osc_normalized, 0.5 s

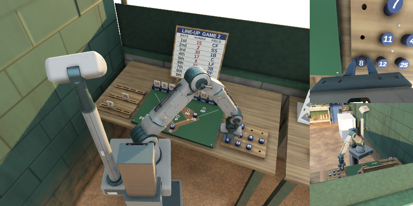R 213 -473 836, 0 0 -100, -24 -97 0, 30. Base. Camera -600 -130 1990, 70 7 -71, 4 -100 -5

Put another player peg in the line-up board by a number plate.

[0.076, 0.075, 0.265, 0.000, 0.000, 0.000, 1.00, 0.000, 0.000, 0.000]
